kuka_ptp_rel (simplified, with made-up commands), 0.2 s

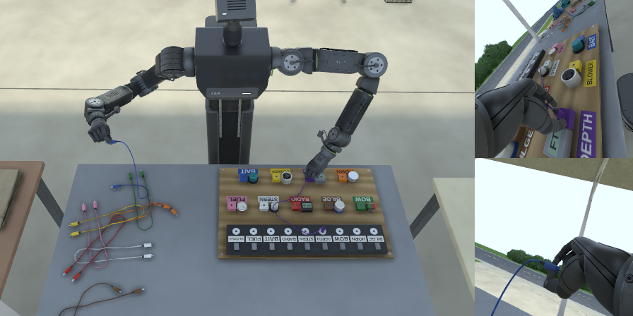R joints -34 26 57 120 130 -49 -54, 349 -426 321, 77 47 -44, 51 -3 86, 3, tips 15 28 90, 15 48 91, 5 38 53, -9 36 47, -18 35 43. L joints 36 93 -87 120 112 -11 -58, 299 321 54, -1 -6 -100, -65 76 -4, 15, tips 13 -20 104, 13 -59 105, 5 -37 62, -8 -34 55, -17 -33 50. Torso joints 812. Base. Camera 1263 -52 1436, -61 4 -79, 4 100 3

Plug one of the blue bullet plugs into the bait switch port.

R: PTP_REL {A1 4.12, A2 1.66, A3 1.57, A4 2.12, A5 3.41, A6 2.83, A7 2.06}
R: GRIP(0.0)
L: GRIP(15.1)
